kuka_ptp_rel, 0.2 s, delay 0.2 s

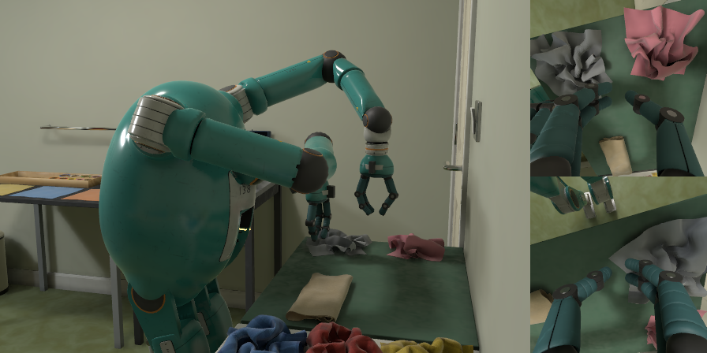R joints 81 6 -72 94 72 -95 23, 290 130 879, 0 -1 -100, 20 98 -1, 18, tips 0 -18 145, 12 17 147, -12 17 147. L joints 112 59 -112 107 -74 60 46, 438 182 943, 1 0 -100, 97 -25 1, 17, tips 0 18 145, 12 -17 146, -12 -17 147. Torso joints 487. Base. Camera 572 -1354 1299, -27 95 -17, 96 27 -1

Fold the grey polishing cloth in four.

R: PTP_REL {A1 -0.06, A2 -0.05, A3 -0.08, A4 -0.11, A5 -0.07, A6 0.09, A7 -0.05}
R: GRIP(18.1)
L: PTP_REL {A1 -0.06, A2 0.00, A3 0.01, A4 -0.06, A5 -0.01, A6 0.00, A7 -0.24}
L: GRIP(17.8)
